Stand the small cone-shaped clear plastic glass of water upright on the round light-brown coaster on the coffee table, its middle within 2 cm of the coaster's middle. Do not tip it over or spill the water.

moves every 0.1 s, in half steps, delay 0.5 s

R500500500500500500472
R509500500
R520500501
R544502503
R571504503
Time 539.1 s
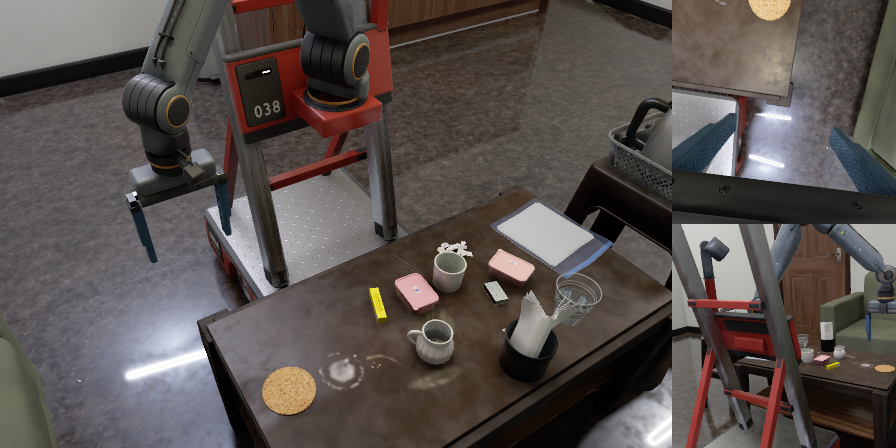C541 R432665430500600500414500449128e475527499

R590506504
R601506505
R607506506
R609506507
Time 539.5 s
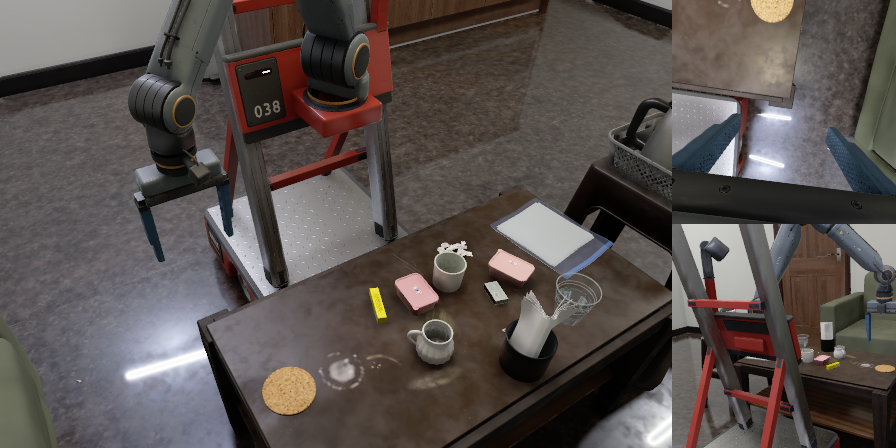C541 R437665430500600500414500449100e477526500

R609506507
R609506507
R608506505
R608508505
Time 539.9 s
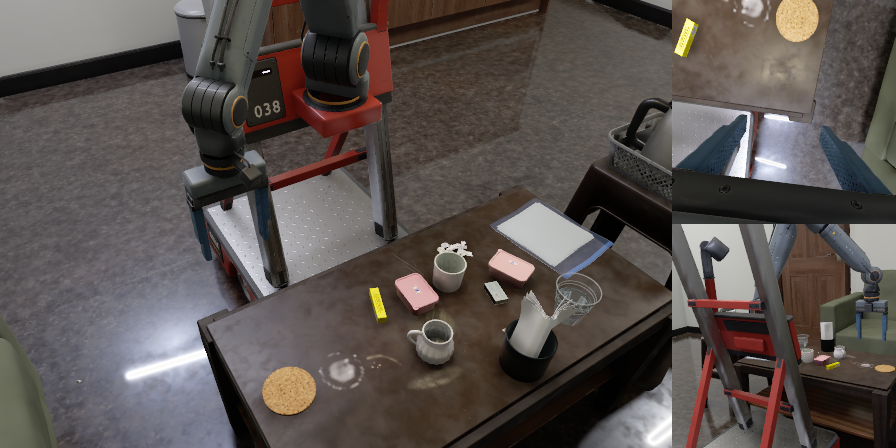C541 R458666431499600500414499449100e485523503

R610508506
R610506506
R610506506
R610506506
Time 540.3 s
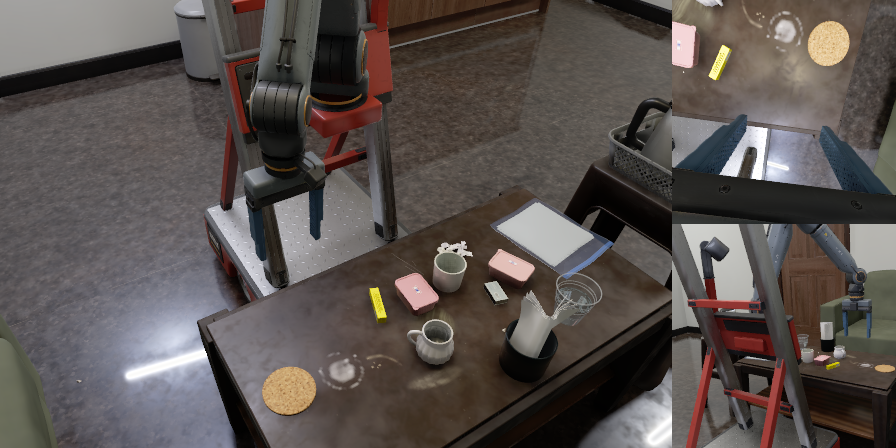C541 R482668432499600500414499449100e493522506

R610506506
R610506506
R610508506
R610508506
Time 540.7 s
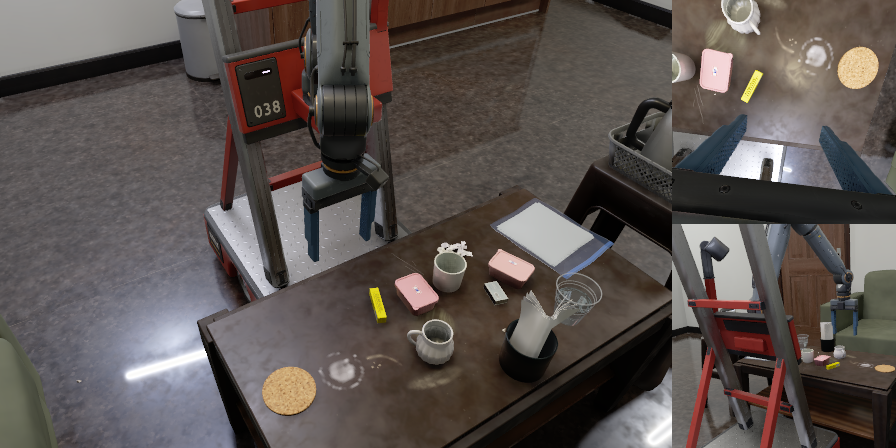C541 R506669433499600500414499449100e501521506

R611506504
R611506504
R610506506
R610508506
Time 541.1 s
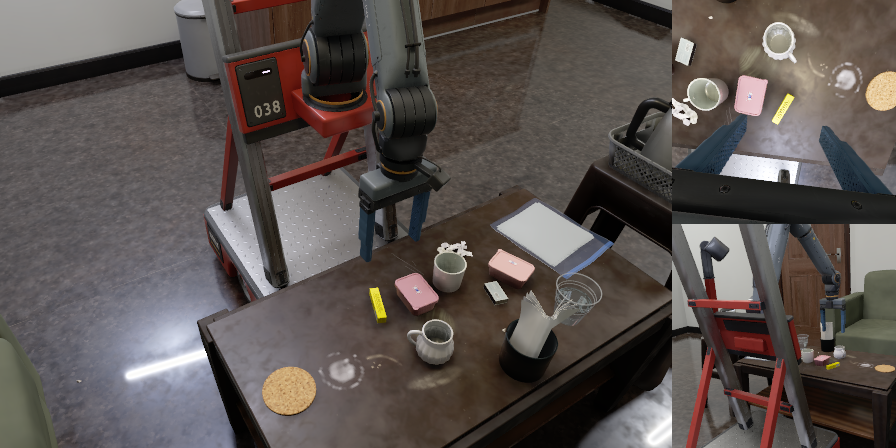C541 R529671435499600500414499449100e509523504

R610508506
R610506506
R611508504
R611510504
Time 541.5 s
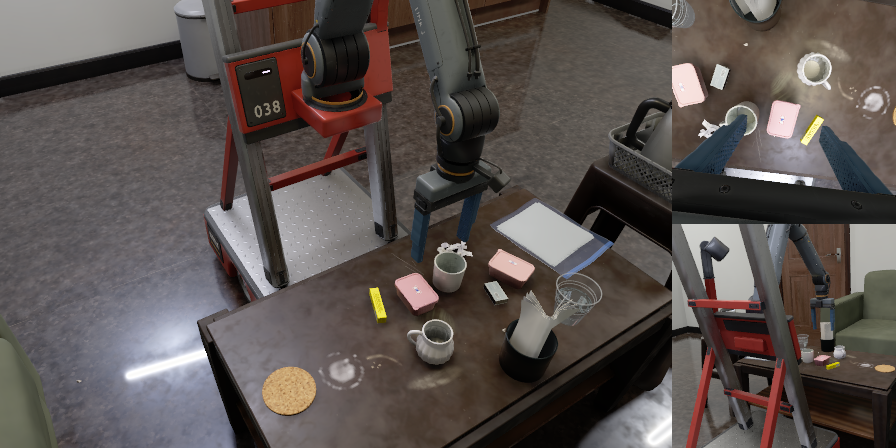C541 R553672436499600500414499449100e519525501

R609514503
R608516500
R607522497
R607528495
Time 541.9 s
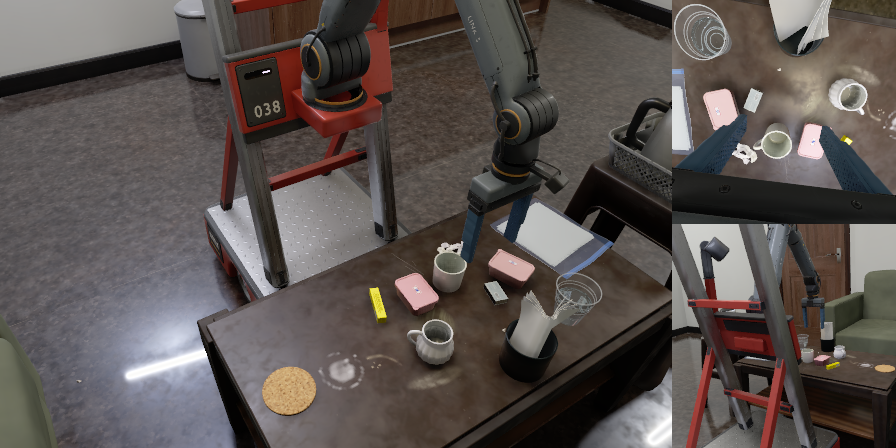C541 R577674437499600500414499449100e531530497

R595536491
R583542487
R563538488
R537528490
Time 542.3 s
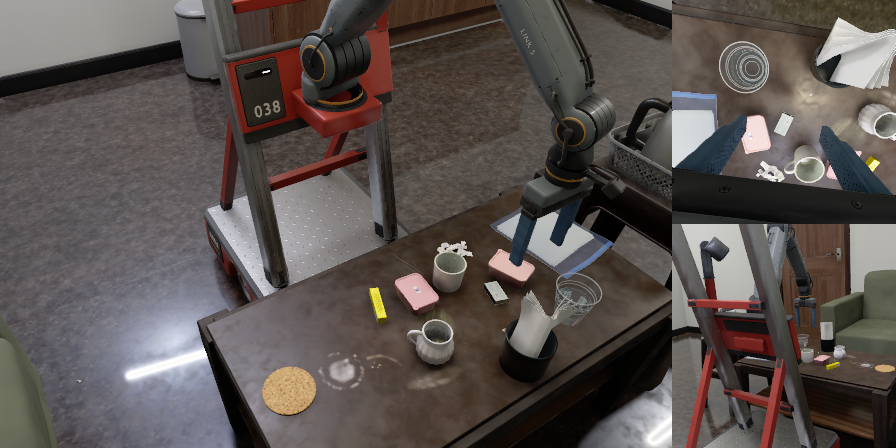C541 R600678437499600500414499449100e544538494

R518516491
hold
hold
hold
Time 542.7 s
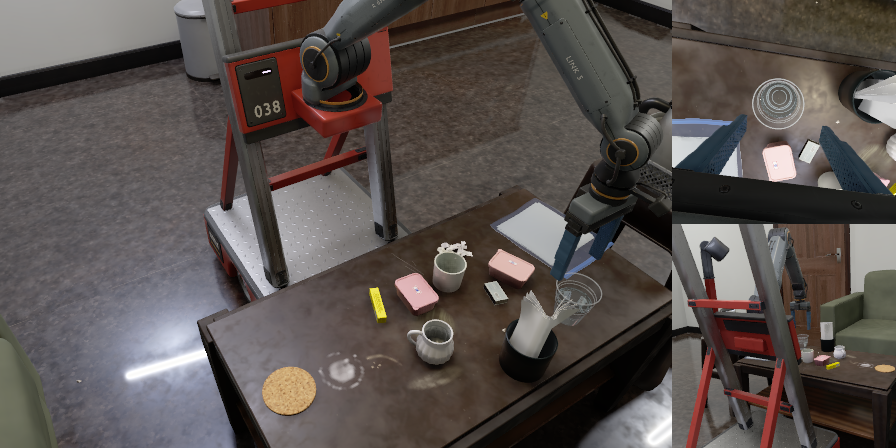C541 R618686434499600500414499449100e556549489

R500500500
R500502500
R498510499
R495522497
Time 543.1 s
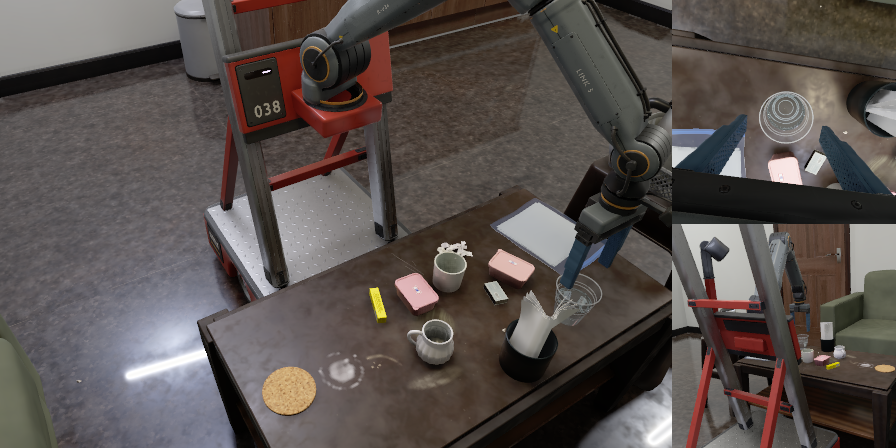C541 R620688433500600500414500449100e558551488

R495542497
R496558498
R496564500
R498558499
R500542500
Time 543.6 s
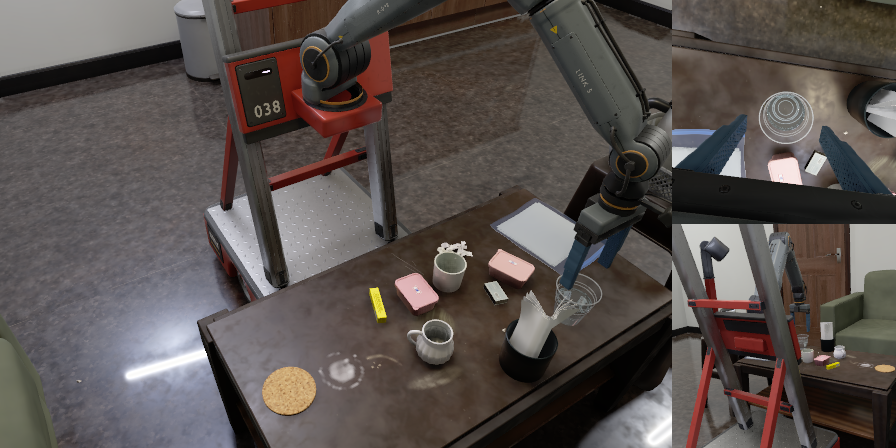C541 R620689433500600500414500449100e559552487

R500526500
hold
R500502500
R500500500500500500497
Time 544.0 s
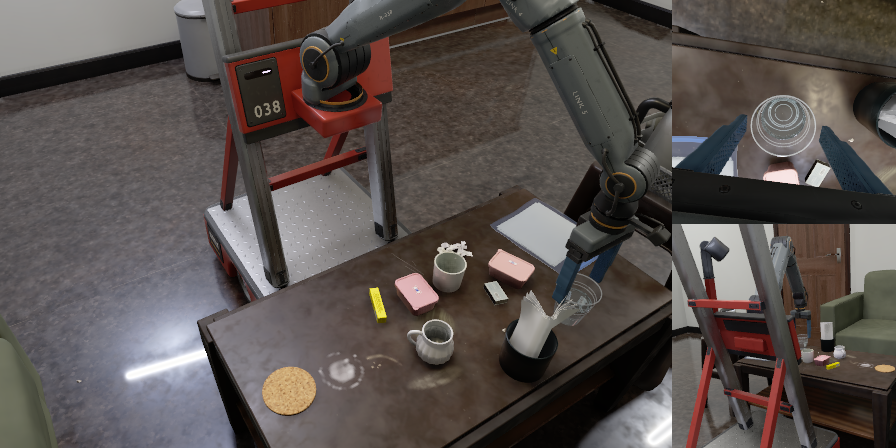C541 R619702433500600500414500449100e562559483

R500500500500500500497
hold
hold
R500500500500500500497
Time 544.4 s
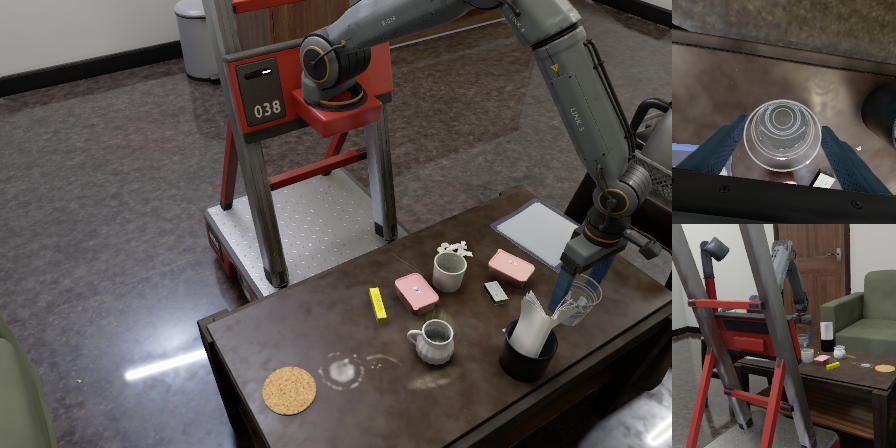C541 R619706433500600500414500449100e563561482

hold
R500500500500500500497
hold
R500500500500500500497
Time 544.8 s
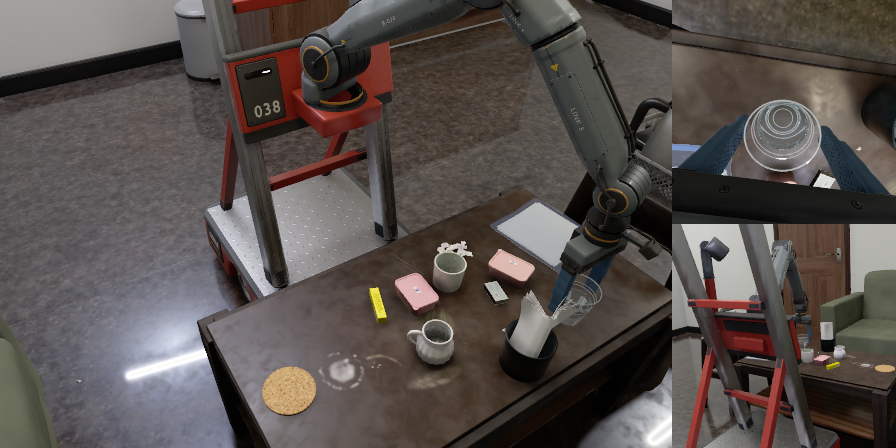C541 R619706433500600500414500449097e563561482

hold
R500500500500500500497
hold
R500500500500500500497
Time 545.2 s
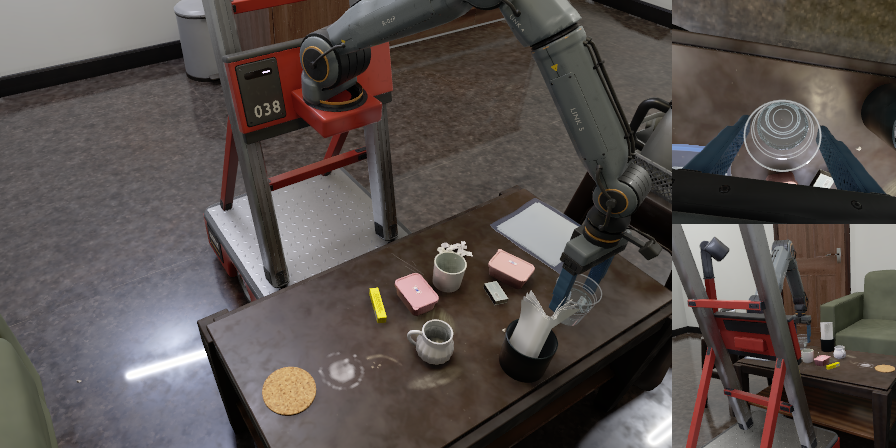C541 R619707433500600500414500449091e563561482

hold
R500500500500500500497
R500500500500500500497
R500500500500500500497
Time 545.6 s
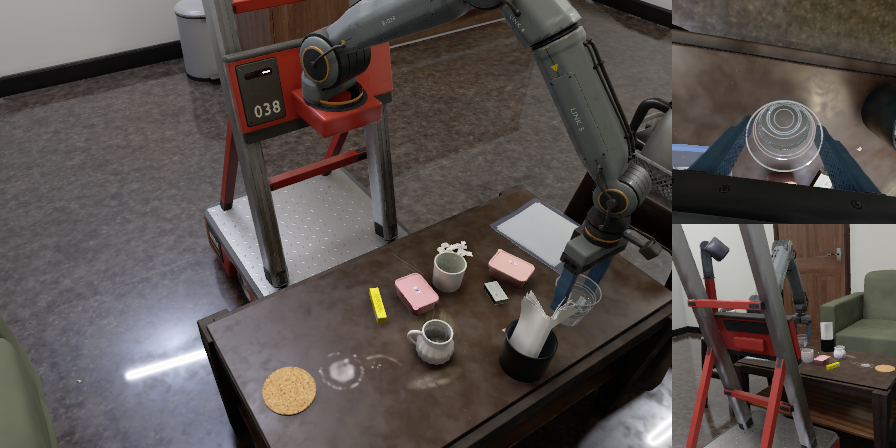C541 R619707433500600500414500449085e563561482

R500500500500500500497
R500500500500500500497
R500500500500500500497
R500492500500500500497
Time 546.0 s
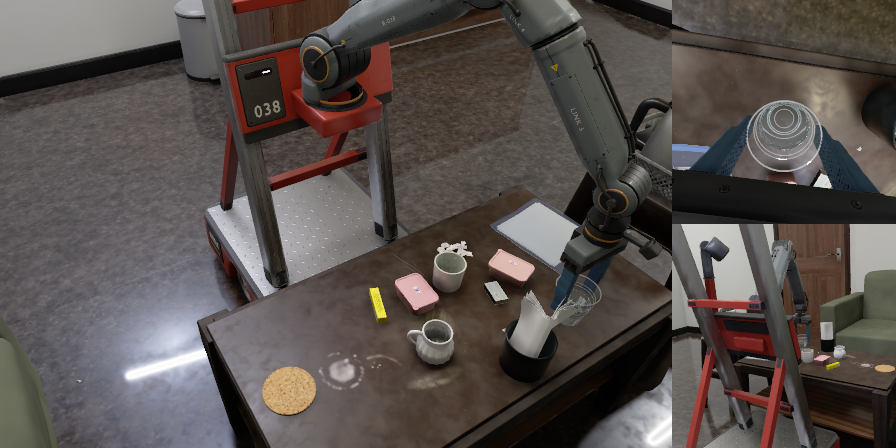C541 R619707433500600500414500449083e563561482

R500482500500500500497
R500460500500500500497
R497436501500500500497
R489414503500500500497
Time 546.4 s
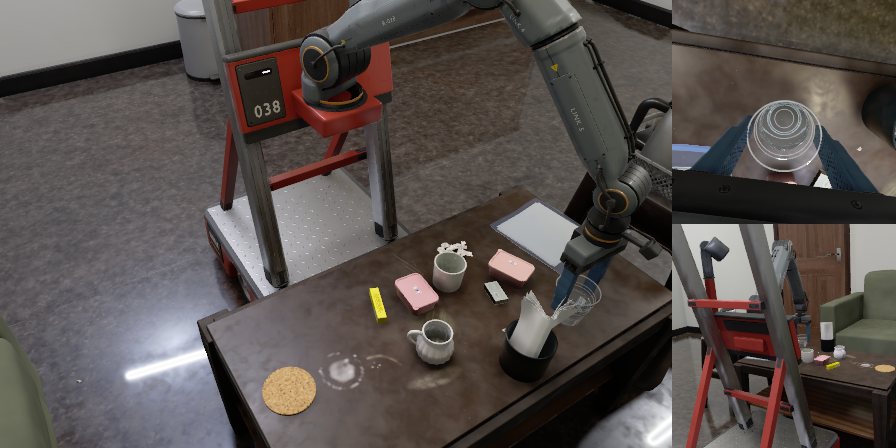C541 R619707433500600500414500449083e563561482

R478404504500500500497
R459412510500500500497
R439432513500500500497
R419458516500500500497
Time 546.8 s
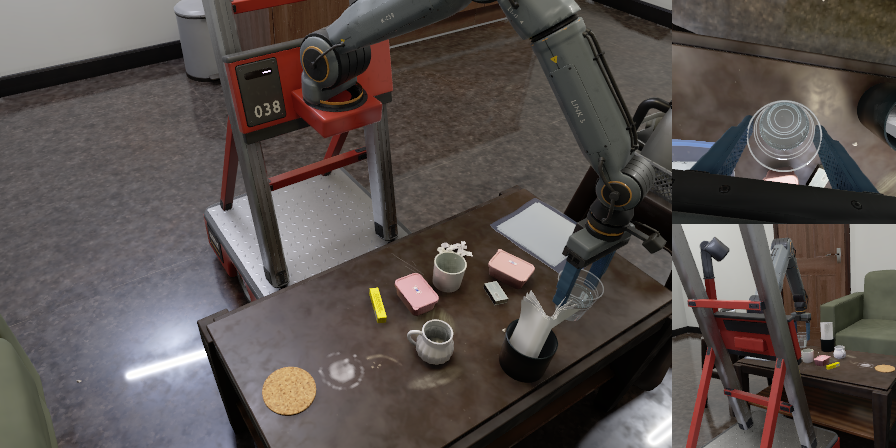C541 R619698433500600500414500449083e561556485

R403480517502500501497
R395492511502500501497
R391496497499500502497
R392498486499500502497
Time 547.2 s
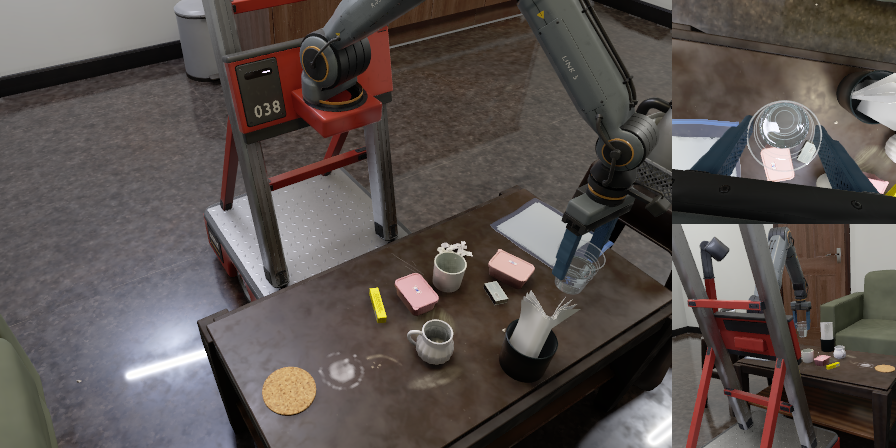C541 R610680435501600500414500449082e550543491

R394500478501500503497
R394500469501500503497
R395500463501500503497
R398498458500500500497
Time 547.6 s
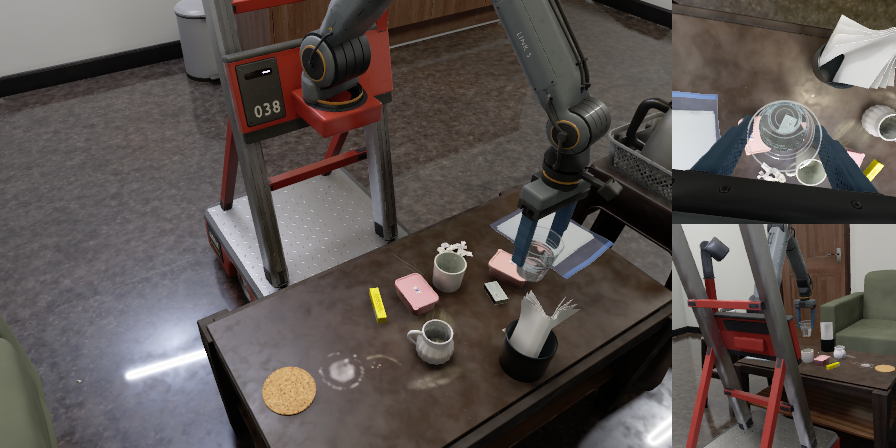C541 R588678437501600500414501449082e537534495

R399498452500500500497
R402500451499500502497
R401500453499500502497
R401500453499500502497
